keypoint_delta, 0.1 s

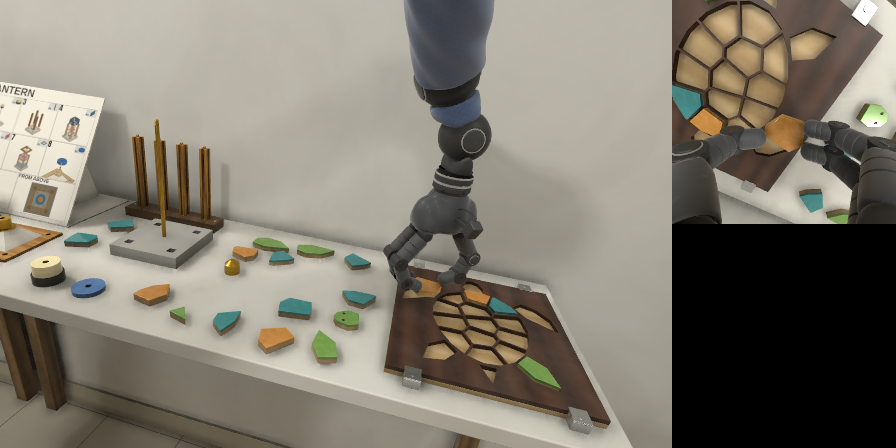R 204 348 588, 0 100 1, -97 0 -25, 41, tips 0 -32 159, 15 31 160, -15 31 160. Base. Camera 409, 5 39 92, 99 -11 0

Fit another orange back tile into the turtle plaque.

R546501462488501492516501504t500504499i500498499m500497499 B500500500
